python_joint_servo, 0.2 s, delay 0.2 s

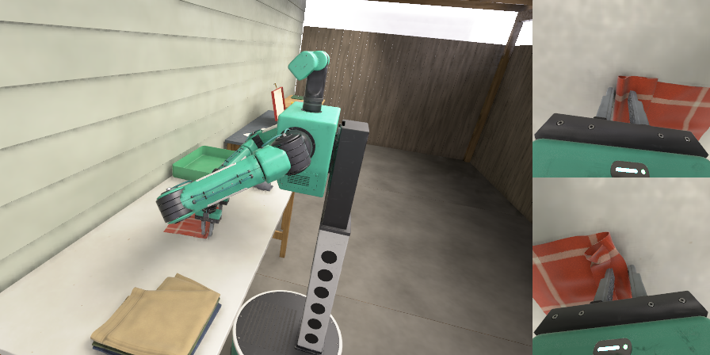R joints 57 31 -96 104 53 -76 -17, 461 -89 14, 5 0 -100, -99 -11 -5, 25. L joints 62 29 -104 107 54 -73 3, 433 80 13, 4 0 -100, 99 10 4, 24. Torso joints 758. Base. Camera -64 1203 845, 20 -89 -40, -96 -26 10
right.servo_j([0.992, 0.534, -1.675, 1.817, 0.919, -1.322, -0.288])
right.gripper.move(0.025)
left.servo_j([1.080, 0.508, -1.824, 1.872, 0.939, -1.267, 0.059])
left.gripper.move(0.024)
torso.move(0.758)
base.move(0.000, 0.000, 0.000)

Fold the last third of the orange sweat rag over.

right.servo_j([0.992, 0.530, -1.674, 1.803, 0.924, -1.315, -0.300])
right.gripper.move(0.017)
left.servo_j([1.080, 0.507, -1.822, 1.857, 0.945, -1.260, 0.046])
left.gripper.move(0.016)
